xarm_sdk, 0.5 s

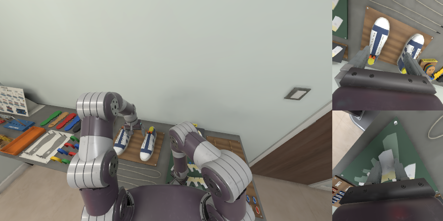R 233 -73 44, 0 -1 -100, 64 77 -1, 37. L 455 215 251, 0 0 -100, 0 100 0, 94. Base. Camera 25 3 885, 72 1 -69, 2 -100 0
right.set_servo_cartesian([232.8, -73.2, 43.9, -179.6, 0.5, 140.4])
right.set_gripper_position(331)
left.set_servo_cartesian([454.6, 215.2, 250.6, -180.0, -0.1, 180.0])
left.set_gripper_position(850)
base.move(0.0, 0.0, 0.0)

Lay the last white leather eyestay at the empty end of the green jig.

right.set_servo_cartesian([221.2, -43.7, 32.8, -179.9, 0.0, 140.4])
right.set_gripper_position(302)
left.set_servo_cartesian([454.7, 215.1, 250.5, -180.0, 0.0, 180.0])
base.move(0.1, 0.1, 0.0)
